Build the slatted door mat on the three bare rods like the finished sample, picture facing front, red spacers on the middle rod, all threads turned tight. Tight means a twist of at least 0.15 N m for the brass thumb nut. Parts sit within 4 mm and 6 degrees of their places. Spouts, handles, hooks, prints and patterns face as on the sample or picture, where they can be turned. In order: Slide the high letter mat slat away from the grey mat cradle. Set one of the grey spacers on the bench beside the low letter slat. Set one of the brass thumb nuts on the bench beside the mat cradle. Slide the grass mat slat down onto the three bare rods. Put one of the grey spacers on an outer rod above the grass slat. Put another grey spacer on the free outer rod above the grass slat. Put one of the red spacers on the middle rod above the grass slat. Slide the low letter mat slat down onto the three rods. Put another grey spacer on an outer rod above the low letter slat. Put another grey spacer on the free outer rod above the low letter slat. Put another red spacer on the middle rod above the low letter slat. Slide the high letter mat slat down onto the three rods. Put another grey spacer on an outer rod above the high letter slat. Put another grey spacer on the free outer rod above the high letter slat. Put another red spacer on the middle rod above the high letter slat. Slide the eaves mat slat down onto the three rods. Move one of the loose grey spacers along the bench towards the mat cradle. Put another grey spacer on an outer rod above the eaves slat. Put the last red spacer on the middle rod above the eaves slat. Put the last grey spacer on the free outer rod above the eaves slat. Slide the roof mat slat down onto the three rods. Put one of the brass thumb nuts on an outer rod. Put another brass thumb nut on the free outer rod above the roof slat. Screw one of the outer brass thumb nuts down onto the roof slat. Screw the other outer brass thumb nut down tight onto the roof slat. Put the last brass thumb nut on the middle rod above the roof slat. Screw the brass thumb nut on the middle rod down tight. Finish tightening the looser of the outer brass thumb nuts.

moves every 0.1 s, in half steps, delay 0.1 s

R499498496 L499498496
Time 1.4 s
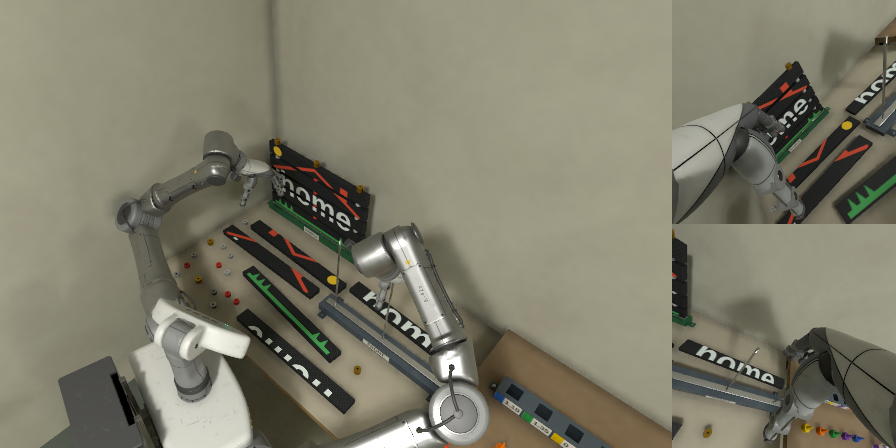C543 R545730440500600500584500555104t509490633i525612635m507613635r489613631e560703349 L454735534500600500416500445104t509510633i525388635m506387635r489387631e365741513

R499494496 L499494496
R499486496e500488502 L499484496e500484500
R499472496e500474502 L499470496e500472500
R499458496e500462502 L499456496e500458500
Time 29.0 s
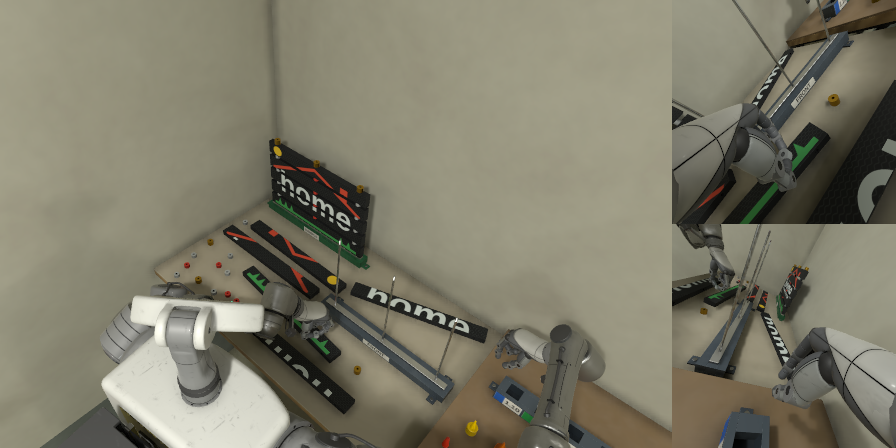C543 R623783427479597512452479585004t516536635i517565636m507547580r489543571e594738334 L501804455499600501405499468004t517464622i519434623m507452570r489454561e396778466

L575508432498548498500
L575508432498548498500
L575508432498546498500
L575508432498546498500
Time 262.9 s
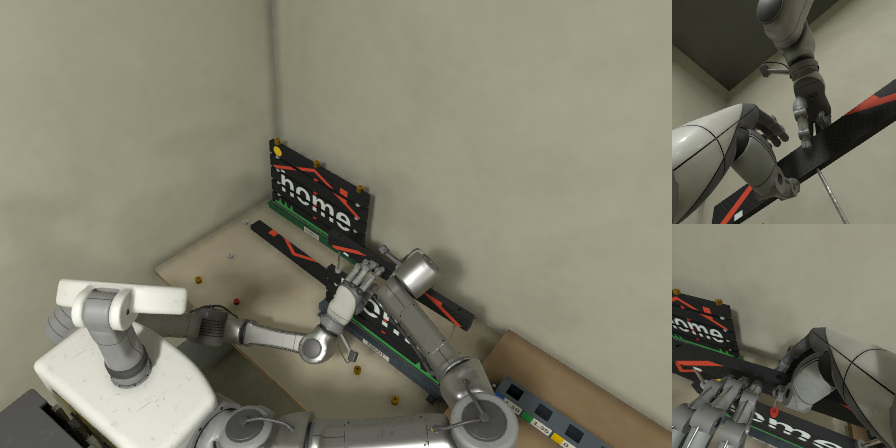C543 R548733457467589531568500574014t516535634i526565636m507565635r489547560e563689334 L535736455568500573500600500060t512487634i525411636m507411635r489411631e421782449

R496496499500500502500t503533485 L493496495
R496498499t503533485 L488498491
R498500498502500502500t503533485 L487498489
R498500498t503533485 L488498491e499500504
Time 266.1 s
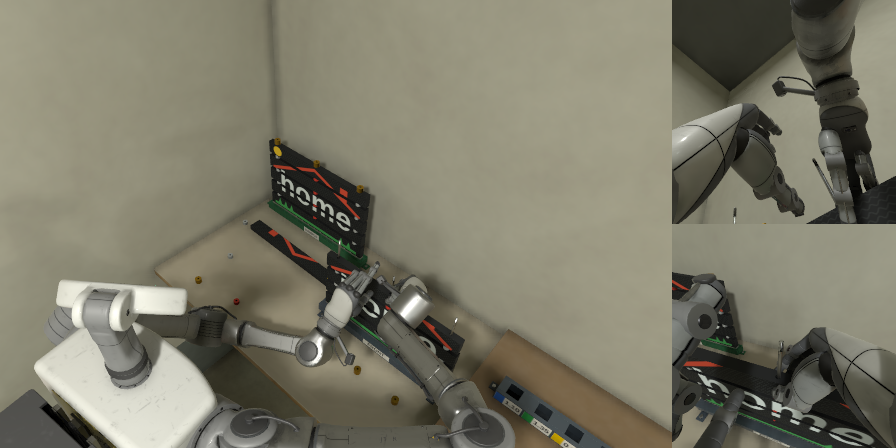C543 R548756457464587534568499573014t516535634i527565636m507565635r489547560e565702334 L533736453568499573500600500071t509509633i516391635m506453585r489457575e420783449

Rt503534485 Lm500500495r500500497
Rt502521492i497488496m499490495 L491500504t501494501i499500500
Rt500504499i500498499m500498499 L477508518498500502500t502491501i500503500r500500499
Rt500499500i501500500m500501500 L461518536495498505500t502489501i500507500
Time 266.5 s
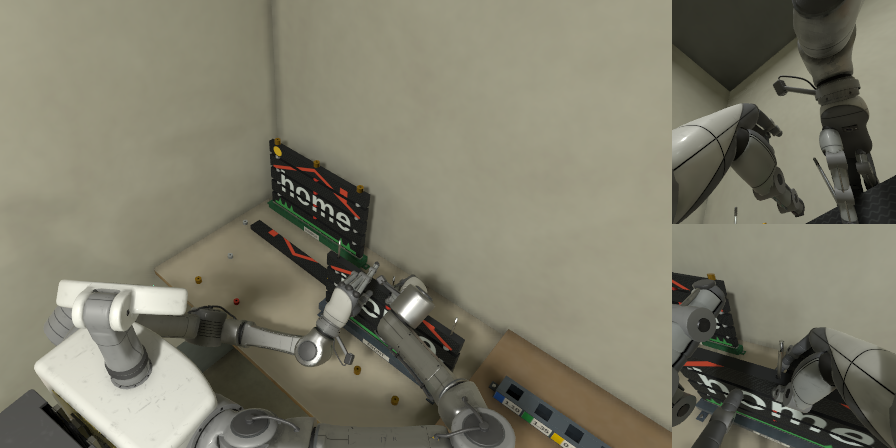C543 R548756457464587534568499573015t516534634i526565636m507565635r489547560e565702334 L531737455568500573500600500065t510504634i516393636m506453580r489457572e418784450

Ri501501500 L445526554491498506500t502489500i501509499
Ri500501500m500501500 L433532565491498506500t502489498i500509499
R498496498t500500499i500501500m500501500 L424536571492496508500t502489494i500510496
R500492498t500497500i500504500m500504500 L422538573490496509500t503490491i500510493e416512529
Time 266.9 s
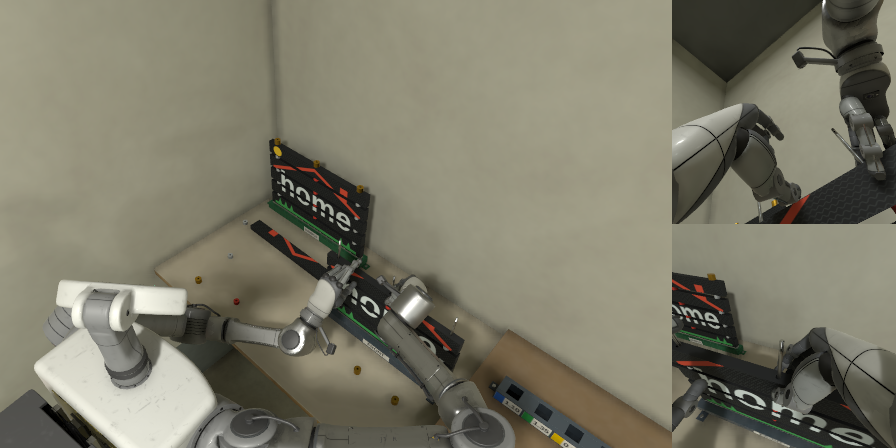C543 R548756457464587534568499574019t516532634i527567636m507568635r489547560e565702334 L516745469566510574493599493041t513488630i516409633m506453580r489457572e403788455

R503482493t499493500i500509499m500508500r500498504 L422540573490496509500t503490490i500510490e415508530
R508472490t499491500i499510499m500509500r500499505 L424538573490496509500t502490494i500509492e416504525
R513462485t499495500i499506500r500499506 L422538573490496509500t502491497i501509495e415502522
R512458483i499502500m499502500r500499506 L422538573490496509500i501510498e414498520
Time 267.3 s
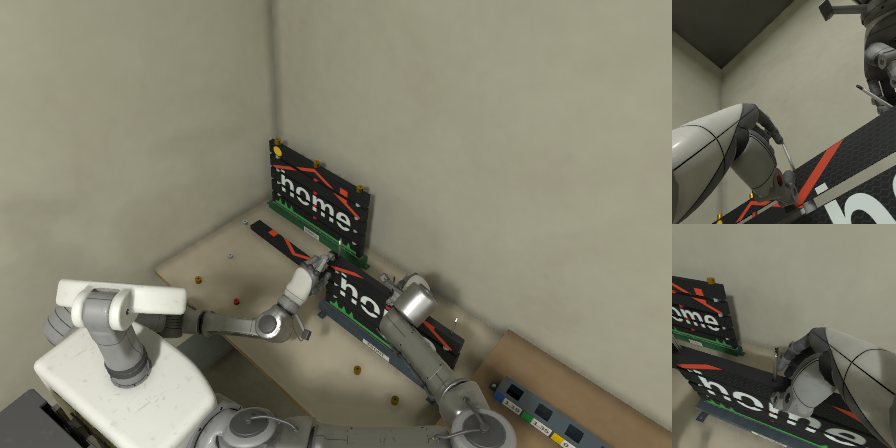C543 R550751455464587534568499574036t514524634i527577635m507576635r489546565e564698331 L502753483564519574488598486024t515477622i517420624m506453580r489457572e384789461

R509466486i499500500r500499505 L422540573492496508500i501505500e416494519
R505478493r500498504 L423538575492494508500t500498500i500504500e418490519
R502490498 L425538575490494509500t500497500i500502500e420484516
L425538575488496509500t499503500i500504499
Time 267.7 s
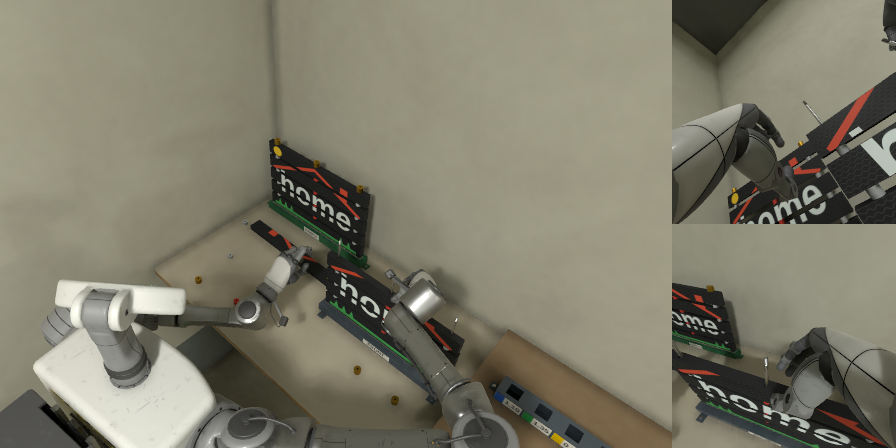C543 R552746454464587534568499574036t514525634i526577635m507577635r489544571e564695329 L487762499561528574482596478018t516474622i517426623m506454580r489457572e365787464

Rr500500501 L425538575488496511500t500501500i500501500
L428536578487494513500t500499500e431474514
L434536581483492516500t500495499i500502499m500499499r500500499e443468519
L440534586478492519500t501494499i501504499m501500497r500500497e454464525
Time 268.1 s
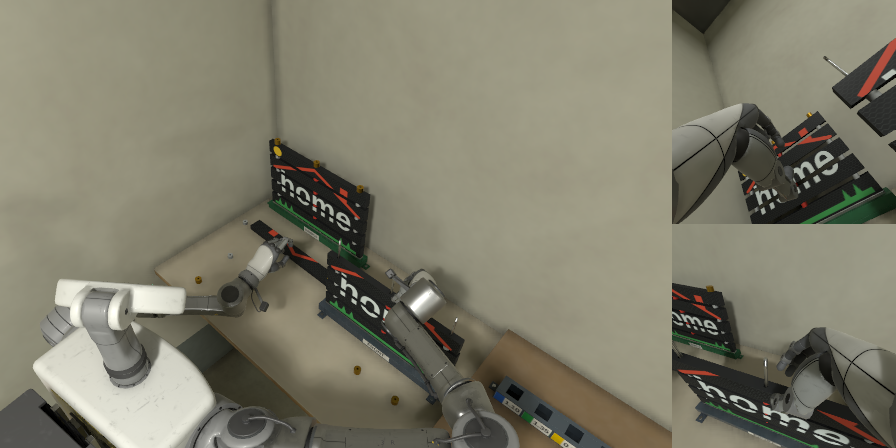C543 R552746454464587534568499574036t514525634i526577635m507577635r489544571e564695329 L472770515555541573474591468016t516473622i518427623m506453580r489457571e350782467

L445534591473490525500t500499500i500500501m500500501r501500500e464458529
L449532592469490528500t500500501i500499501m500500502r500500501e474450537
L451530591469490528500e481440543
L452532593467488528500e486434546
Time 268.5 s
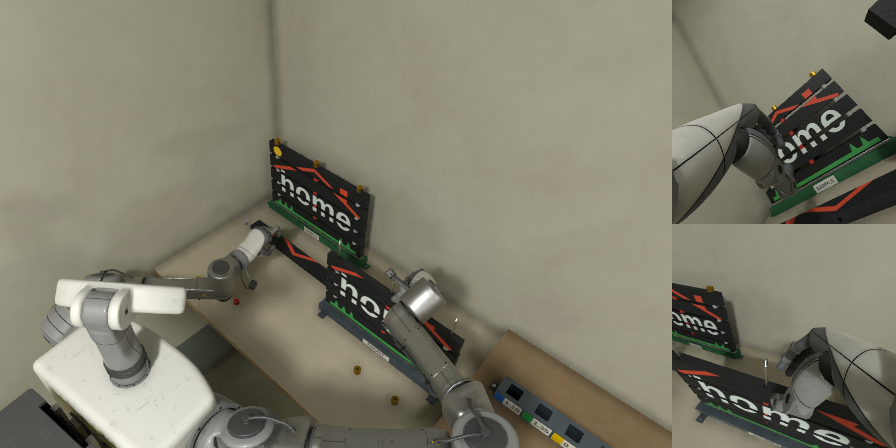C543 R552747454464587534568499574036t514525634i526577635m507577635r489544571e564695329 L460779534541564564461576448014t516471622i518428624m507453580r489457571e343772474

L450532596467488528500e494430546
L450534596468490530500e501428547
L452532593470490529500e511428547
L452532595470488529500e523428546
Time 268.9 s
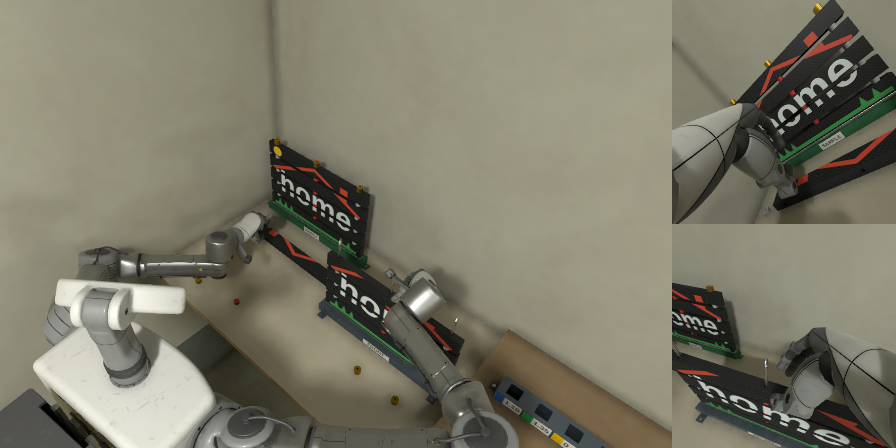C543 R552747454465587534568499574036t514525634i526577635m507577635r489544571e564695329 L448789557519586547452550428014t516471622i518427624m507453580r489457571e342757484

L452532597469488528500e535432543
L452534597469490528500
L452534595469490528500
L454534593469490528500
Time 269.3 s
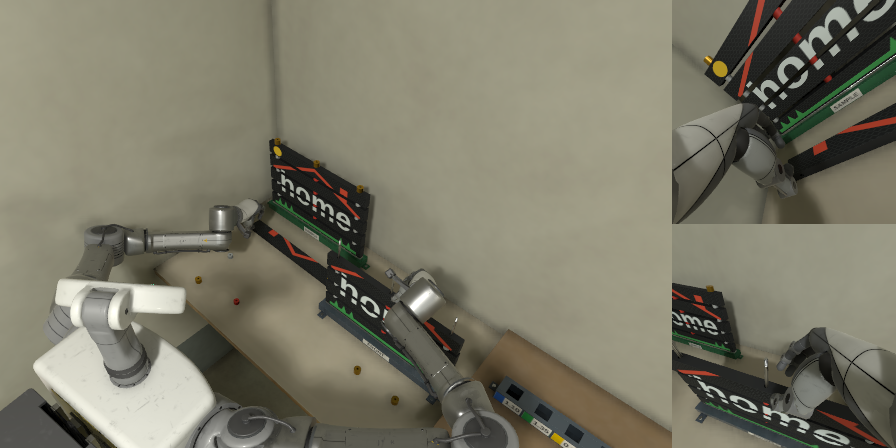C543 R552747454465587534568499574036t514525634i526577635m507577635r489544571e564695329 L438796574501595530450526417014t516471622i518427624m507453580r489457571e349744492

L457532590471490527500
L463526578475492524500
L474518555482494519500
L484508530491496512500
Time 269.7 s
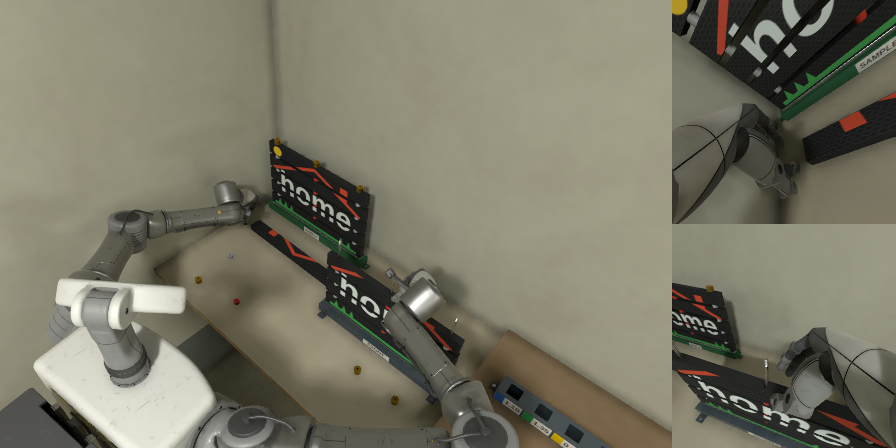C543 R552747454465587534568499574036t514525634i526577635m507577635r489544571e564695328 L430803590484598511453502412014t516471622i518427624m507453580r489457571e367738496

L494502510
hold
hold
hold
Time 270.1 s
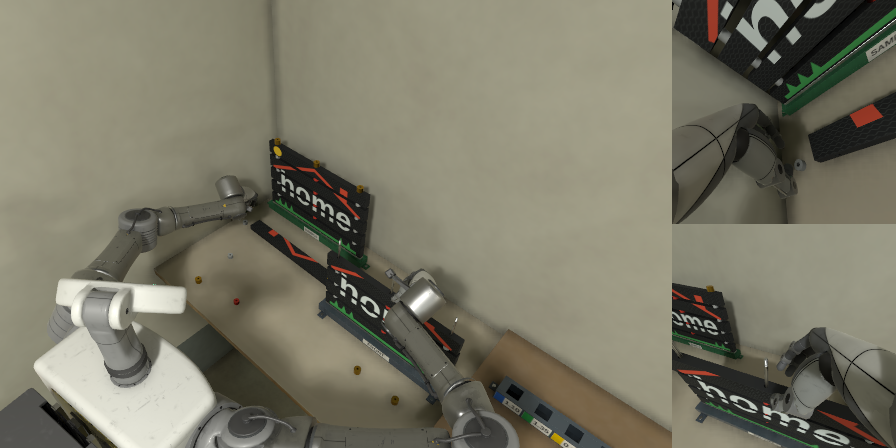C543 R552746454465587534568499574036t514525634i526577635m507577635r489544571e564695328 L429803591481598509454500411014t516471622i518427624m507453580r489457571e370737497

hold
L500498498
R502498498 L502498498
L501498496
hold
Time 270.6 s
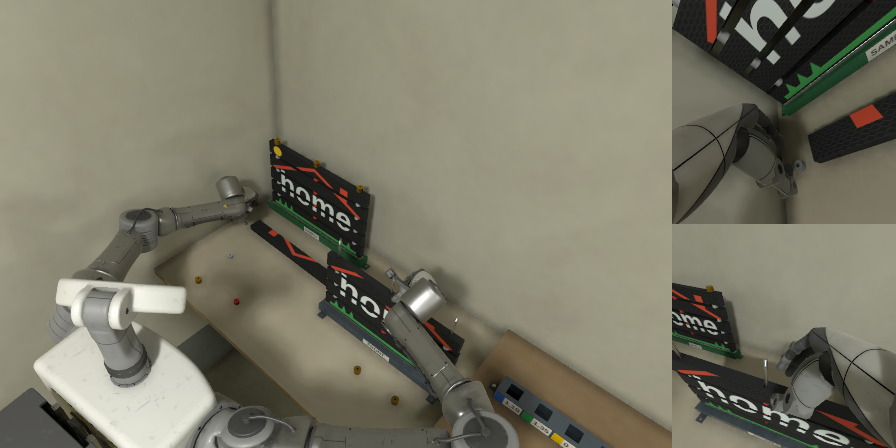C543 R552747454464587534568499574036t514525634i526577635m507577635r489544571e564695328 L430803591481598510454500411014t516471622i518427624m507453580r489457571e370738496

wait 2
Ri500501500
Rt499494502i499508502m500492495
Rt497482502i496520502m499480481
Rt495472500i495529500m499471459
Rt496474498i494526497m500482457
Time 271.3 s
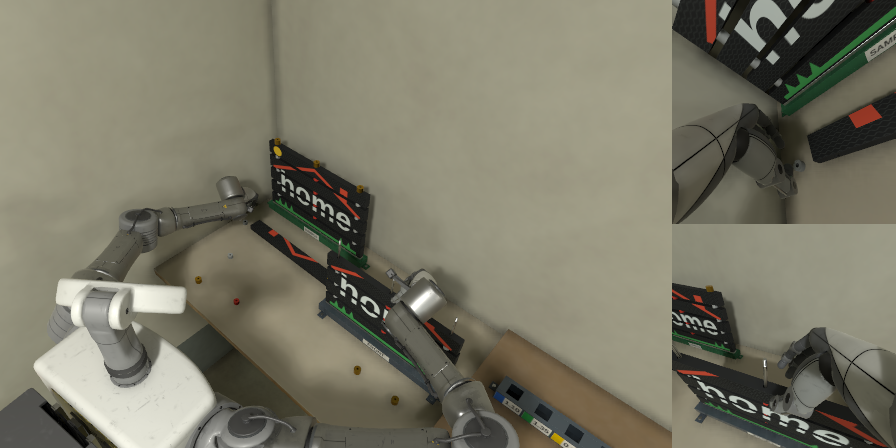C543 R552746454464587534568499574047t512513636i523591638m506561622r489544571e564695328 L429803591481598510454500411014t516471622i518427624m507453580r489457571e370738496

Rt497482497i494515497m501494471
Rm501499488
Rm501499493
hold
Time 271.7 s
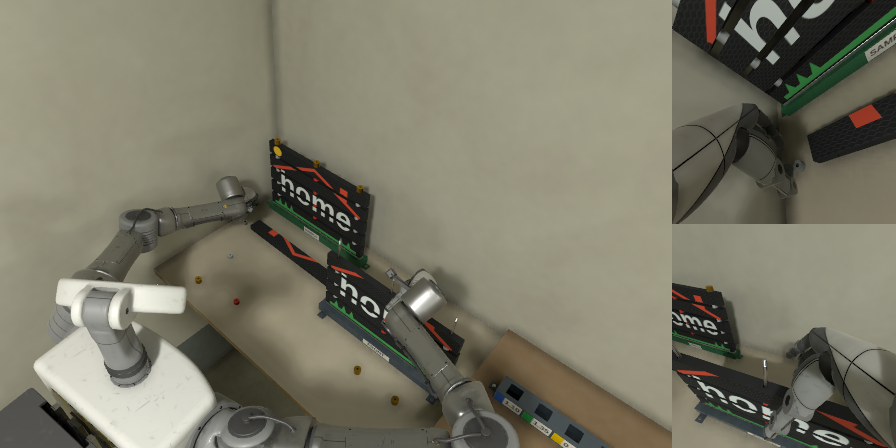C543 R552746454464587534568499574073t509490633i517612634m506547584r489544571e564695328 L429803591481598510454500411014t516471622i518427624m507453580r489457571e370738496

Rm500500497 L500502498
L496510499
L494520499
L492530502
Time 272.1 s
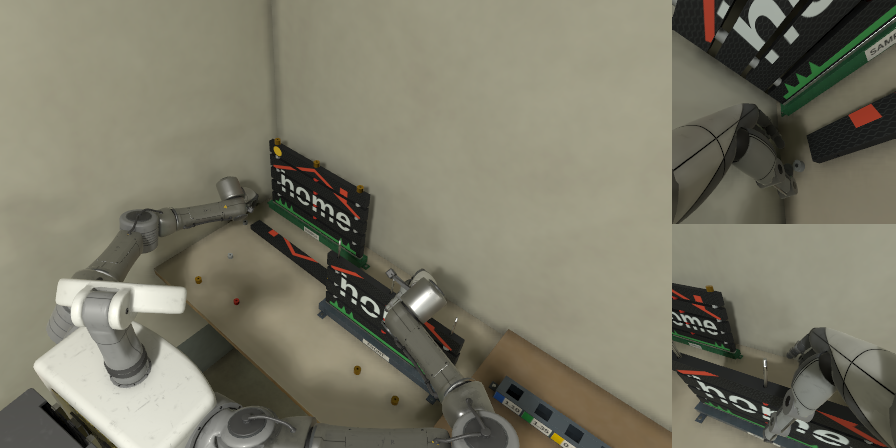C543 R552747454464587534568499574074t509490633i516612634m507547580r489544571e564695328 L429805591481598510454500411014t516471622i518427624m507453580r489457571e371739496

L490536502
R500500498 L490538502
L490532502
L492526500
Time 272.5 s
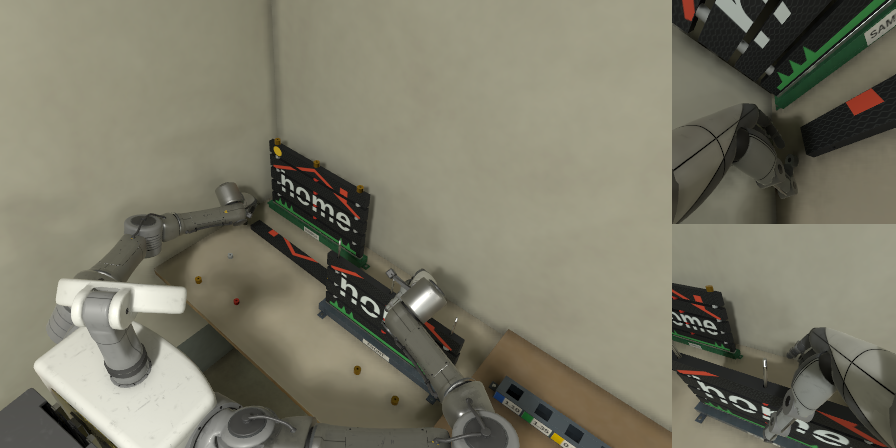C543 R553747454464587534568499574074t509490633i516612634m507547580r489544571e564695328 L427814593481598509454500411014t516471622i518427624m507453580r489457571e374743495

L494516499t501497500i500503500
L497508497t501495500i500505500
L499502496t501495500i500505500
L497502497t501495500i501505500
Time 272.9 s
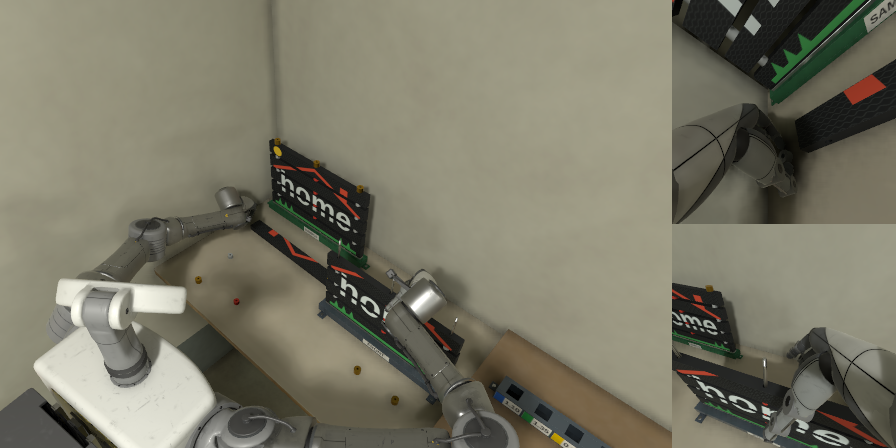C543 R553747454464587534568499574074t509490633i516612634m507547580r489544571e564695328 L427816593482598510454500411009t517467622i518431624m507453580r489457571e375744494

Lt501495500i501505500
Lt501495500
Lt500499500i500501500
Lt500497498i500504498m500500498r500500498
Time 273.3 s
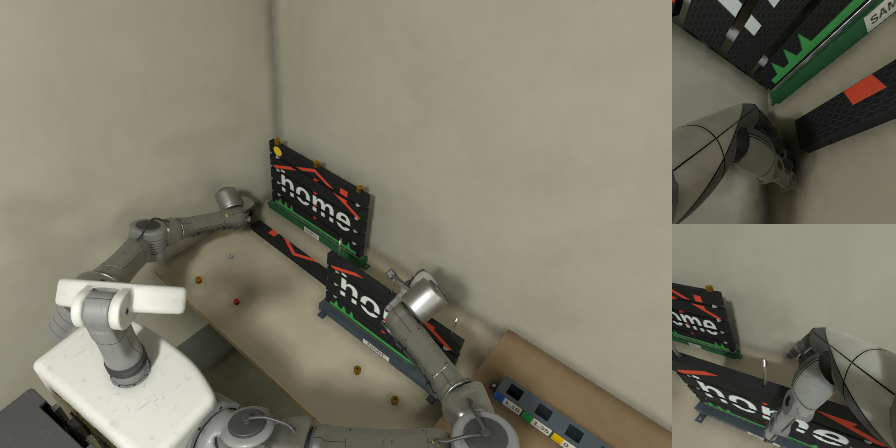C543 R553747454464587534568499574074t509490633i516612634m507547580r489544571e564695328 L427816593482598510454500411004t517464623i519433624m507453580r489457571e376745494

Lt500496498m500500496r500500497
L497502497t501495498i501505498r500500497
Lt500495499m500500497r500500497
Lt500495499m500500497r500500497
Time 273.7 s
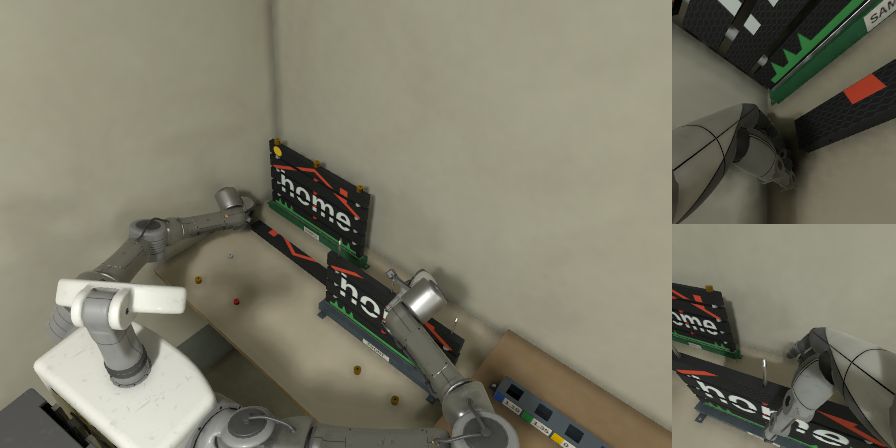C543 R553747454464587534568499574074t509490633i516612634m507547580r489544571e564695328 L427816593482598510454500411004t517463622i518433623m507453576r489456568e376745494

Lt500495499m500500497r500500497
L497498497t500496499m500500497r500499497
L499488496t500496499m500500497r500499497
L504476491500502500500
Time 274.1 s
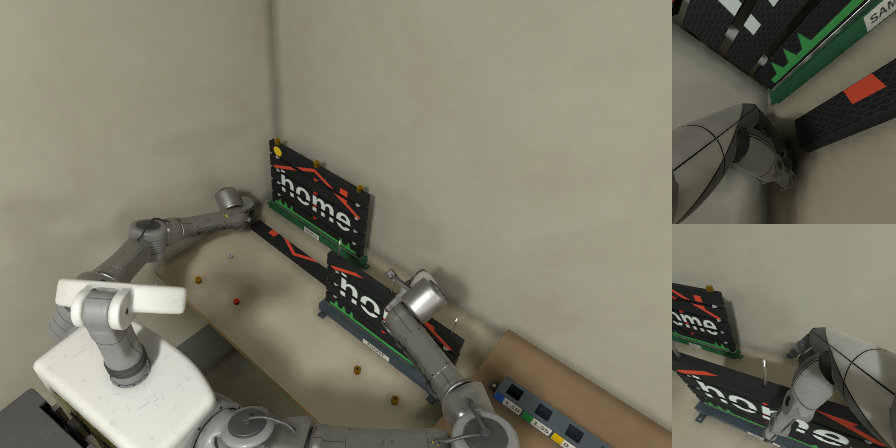C543 R553747454464587534568499574074t509490633i516612634m507547580r489544571e564695328 L427816593481598510454500411004t517463622i519433623m507453572r489456564e375744494

L514464480500508500500t500497499i500503499m500499498r500499498e481476508
L531460464500516500500t500498499m500499500r500499500
L550462448500526498500m500500501r500500501
L565470434500534498500m500500502r500500502
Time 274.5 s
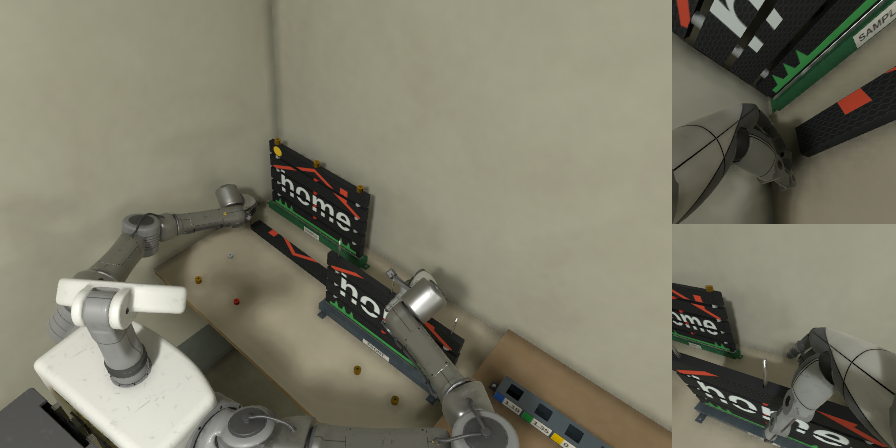C543 R552747454464587534568499574074t509490633i516612634m507547580r489544571e564695328 L432809588482598512447500415004t517463622i518433623m507452571r489455563e368740496

L571476424498540500500i500503500m500500502
L571480416498542500500t500496499r500500501
L561486410498540500500t500496499i501504499
L548492403498540498500t500496499i501505498m500500499e478490501
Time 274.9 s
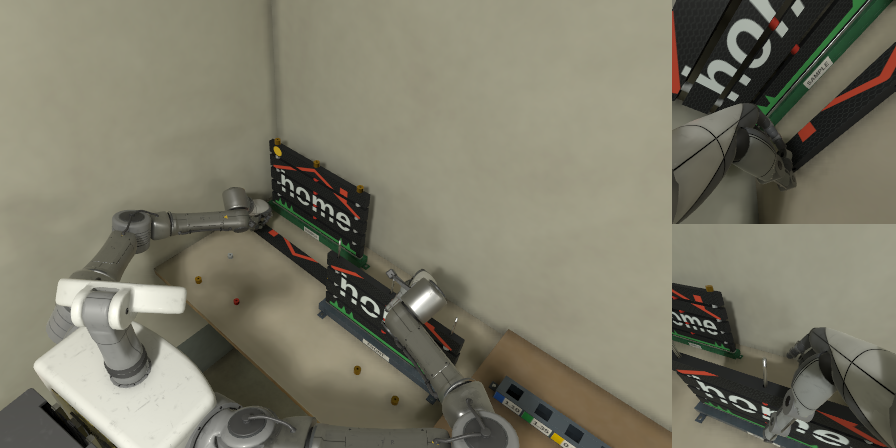C543 R553747454464587534568499574074t509490633i516612634m507547580r489544571e564695328 L446805573486598516425500433004t517463622i518433624m507453573r489455564e363738496

L538498395498542498500t500496499m500500498r500500499e471492498
L528500391498542498500t500495499r500499498e471494498
L528504389498540498500t500495499m500499498e475496498
L528504389498540500500t500496499i501505498
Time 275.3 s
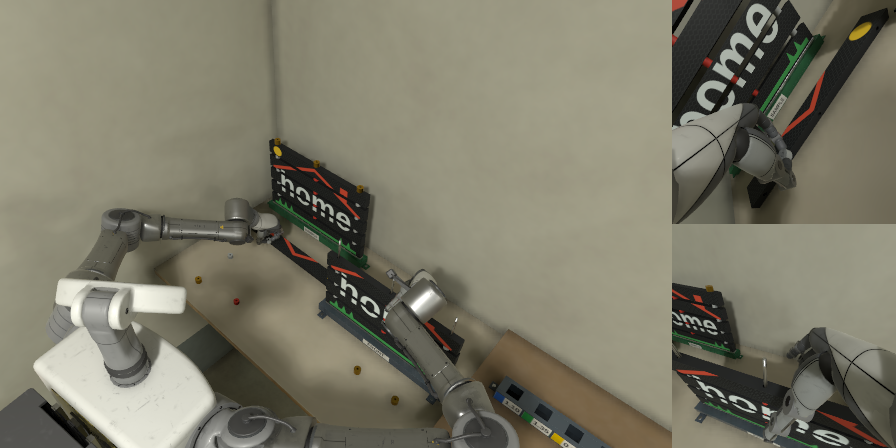C543 R552747454464587534568499574074t509490633i516612634m507547580r489544571e564695328 L454804552491598520409500458004t517463622i518433624m507452571r489454563e356736495

L526504391498540500500
L528502389498542500500
L526504389498542498500
L526504389498542500500
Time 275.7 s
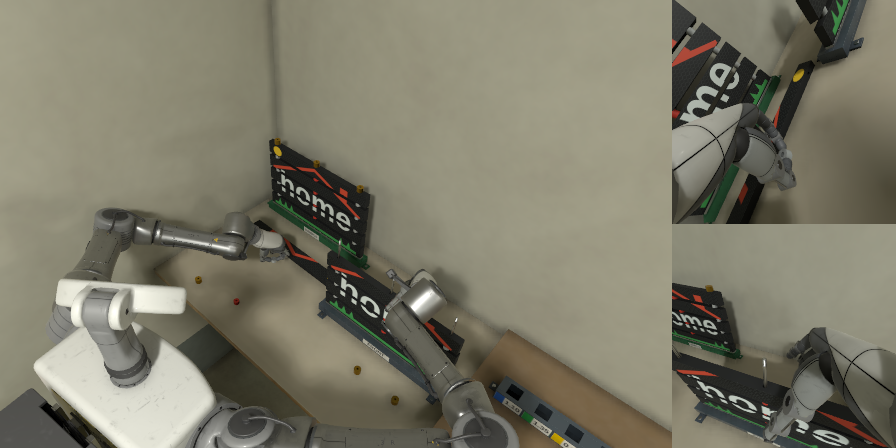C543 R553747454464587534568499574074t509490633i516612634m507547580r489544571e564695328 L461806526498598521401500489004t517463622i519433624m507452570r489454563e353736495

L526504391498540500500
L528502391498540500500
L528504389498540500500
L528502389498542498500e530490507
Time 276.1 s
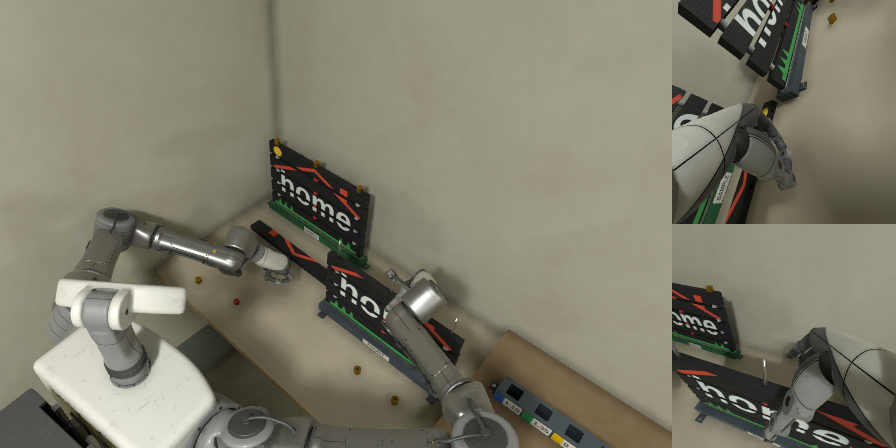C543 R553747454464587534568499574074t509490633i516612634m507547580r489544571e564695328 L467806507503598521401500514004t517463622i519433624m507452570r489454563e356736495

L528504389498542498500
L527504393498540500500
L526504391498540500500
L527502393498540500500
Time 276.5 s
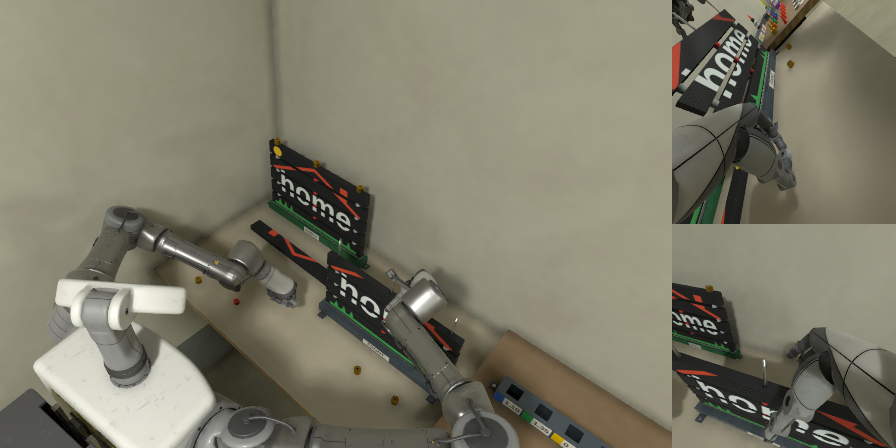C543 R553747454464587534568499574074t509490633i516612634m507547580r489544571e564695328 L474808481510598519411500546004t517463622i519433624m507452570r489454563e363735497

L524502400500538500500
L521502413500532500500
L514502435498524500500t500497499r500500499
L508500461498516500500t500497499
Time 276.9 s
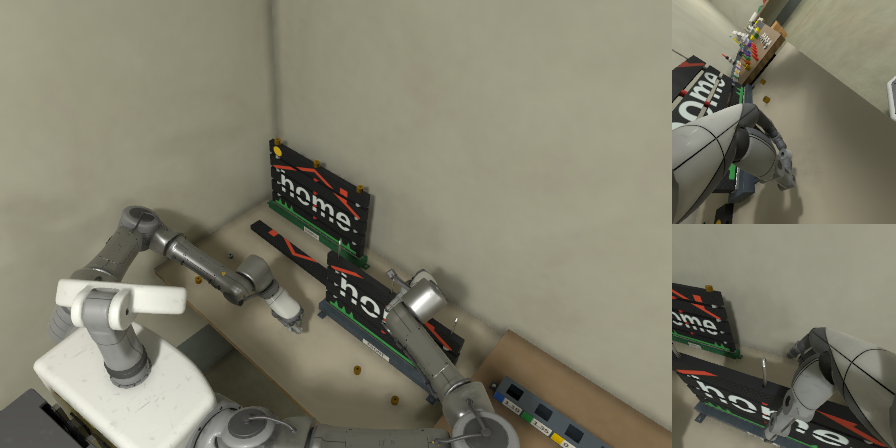C543 R553747454464587534568499574074t509490633i516612634m507547580r489544571e564695328 L478808464513598517423500564004t517463622i519433624m507452570r489454563e373736497

L502498483t499498499i500504498m500501501r500501500
Lt500497500i500503499m500501502r500501502
Lt500497500
Lm500500502r500500502
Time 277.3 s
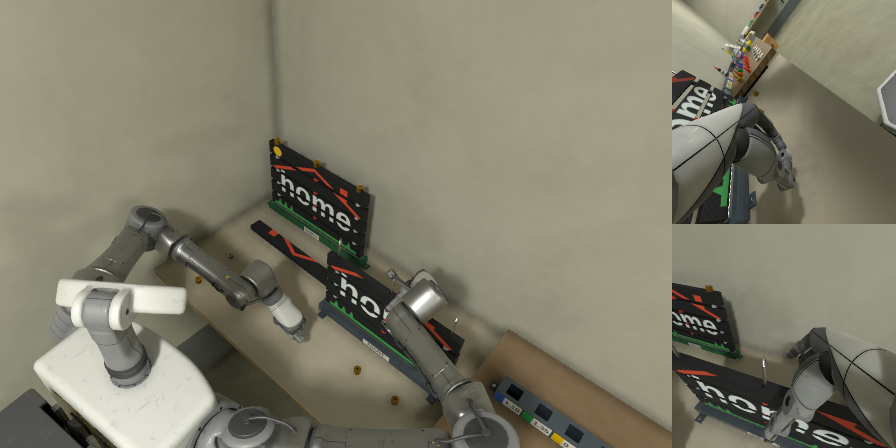C543 R553747454464587534568499574074t509490633i516612634m507547580r489544571e564695328 L479808461514598515426500568004t517464623i518434624m507453572r489455563e374736497

hold
hold
L496498501
hold
hold
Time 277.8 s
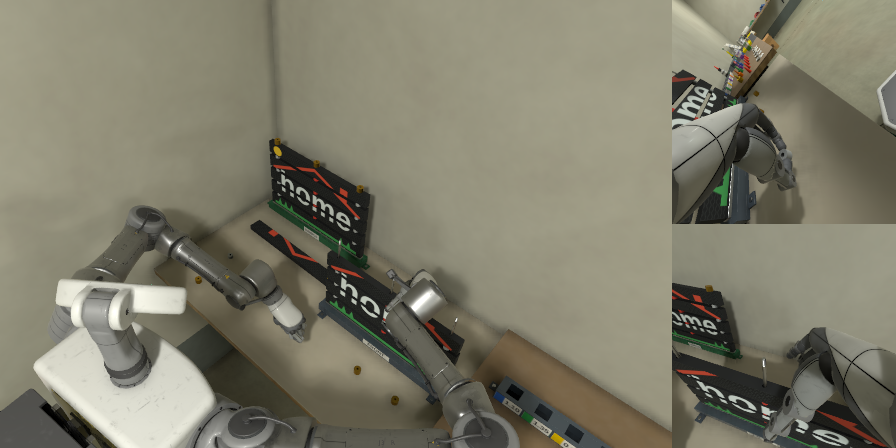C543 R553747454464587534568499574074t509490633i516612634m507547580r489544571e564695328 L479808461514598515426500568005t517464623i518433624m507452573r489455564e374735497

hold
L498502500
L498506500
L498510498
L498512498
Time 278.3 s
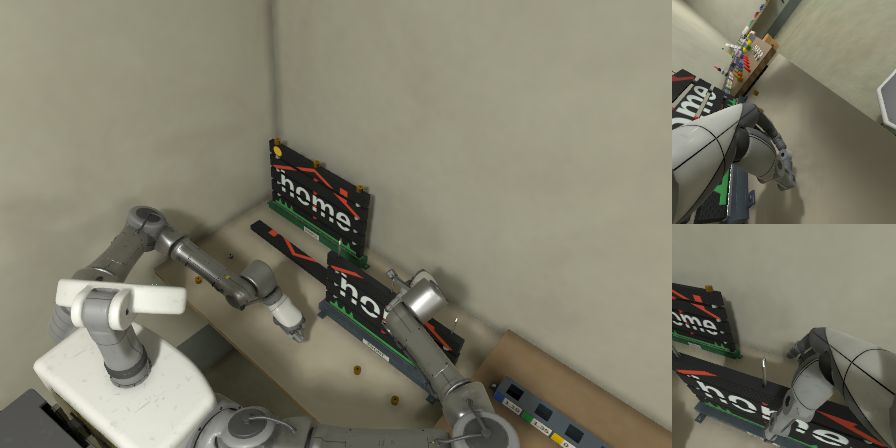C543 R553747454464587534568499574074t509490633i516612634m507547580r489544571e564695328 L479810461514598515426500568005t517464623i518433624m507452573r489455564e374736497

L498512498
L498514498
L498514498
L498514498
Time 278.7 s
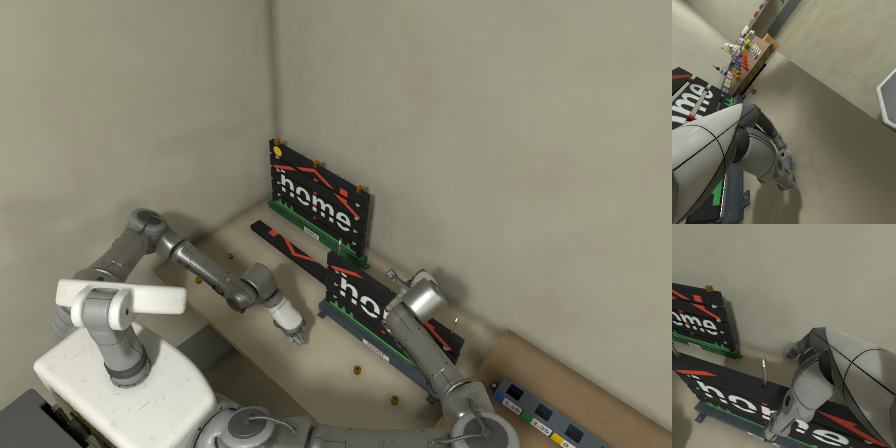C543 R553747454464587534568499574074t509490633i516612634m507547580r489544571e564695328 L479813461514598515426500568005t517464623i518433624m507452573r489455564e374738496

L498514500
L498512500
L498508498
L498504498t500498499
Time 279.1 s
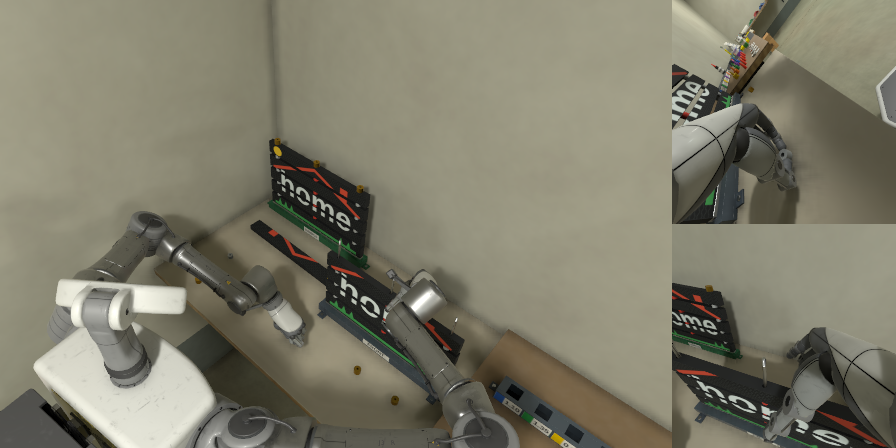C543 R553747454464587534568499574074t509490633i516612634m507547580r489544571e564695328 L479815461514598515426500568005t517464623i518433624m507452573r489455564e374740496

Lt500499500i500501500
L498500498t500501500i500499500
hold
Lt500501500i500499500
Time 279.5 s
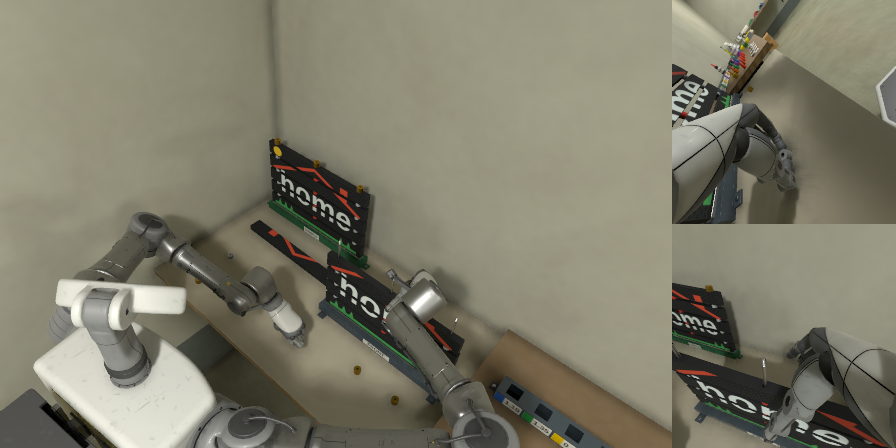C543 R553747454464587534568499574074t509490633i516612634m507547580r489544571e564695328 L479816461514598515426500568006t517465623i518433624m507452573r489455564e374741496

Lt500501500i500499500
Lt499503500i499496500
Lt499507500i499492500m500500502r500501502
Li499492500m500501504r500501504
